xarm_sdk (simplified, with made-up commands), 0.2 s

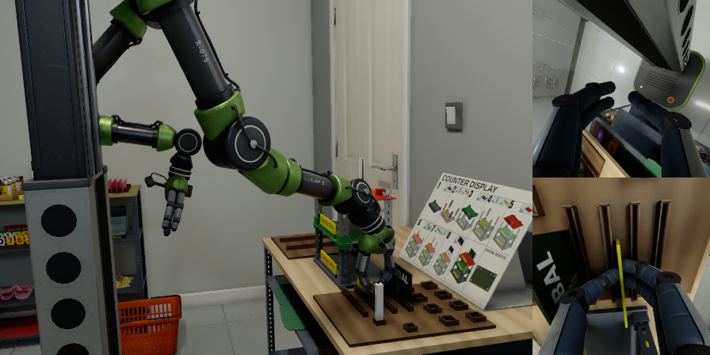R 561 -25 45, -5 -1 -100, -100 -3 5, 0, tips 0 -9 145, 12 8 146, -12 8 147. L 75 131 196, -21 -64 -74, -24 77 -59, 17, tips 0 18 145, 12 -16 146, -12 -16 146. Base. Camera 106 -1029 474, 19 97 -14, 98 -19 -3
right.set_servo_cartesian([560.8, -24.8, 44.5, 176.9, -0.2, -88.3])
right.set_gripper_position(0)
right.move_thumb(0.0, -8.9, 144.9)
right.move_index(11.5, 7.9, 146.3)
right.move_middle(-11.5, 7.6, 146.8)
left.set_servo_cartesian([75.1, 130.8, 196.1, -141.4, -18.2, -176.7])
left.set_gripper_position(113)
left.move_thumb(0.0, 17.8, 145.2)
left.move_index(11.5, -16.0, 146.1)
left.move_middle(-11.5, -16.2, 146.4)
base.move(0.0, 0.0, 0.0)

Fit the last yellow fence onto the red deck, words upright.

right.set_servo_cartesian([560.9, -25.0, 46.6, 176.9, -0.3, -88.3])
right.move_thumb(0.0, -0.6, 141.1)
right.move_index(11.5, 1.2, 143.5)
right.move_middle(-11.5, 0.1, 143.7)
left.set_servo_cartesian([75.1, 130.6, 196.2, -141.4, -18.2, -176.6])
left.set_gripper_position(114)
left.move_thumb(0.0, 18.4, 145.3)
left.move_index(11.5, -16.7, 146.5)
left.move_middle(-11.5, -16.2, 146.3)
